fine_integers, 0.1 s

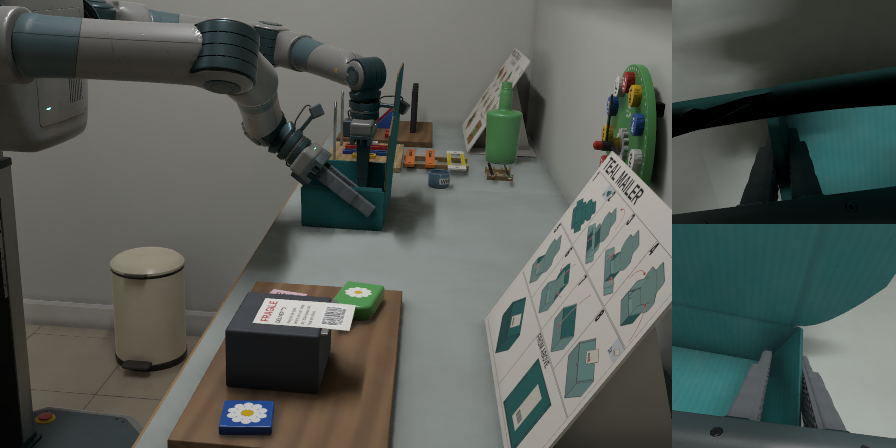R 701 98 887, 81 -1 -58, 3 -100 6, 31. L 661 329 858, 0 5 -100, 2 -100 -5, 11. Base. Camera 869 -1443 1332, -14 94 -30, 99 16 3
70101,9775,88662,27637,793,14142,3098,66113,32868,85803,-30924,-265,22,1126,0,0,0

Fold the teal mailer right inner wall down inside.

70153,9403,88139,27423,817,14255,2988,66102,32866,85704,-30623,-198,27,860,10,-5,2
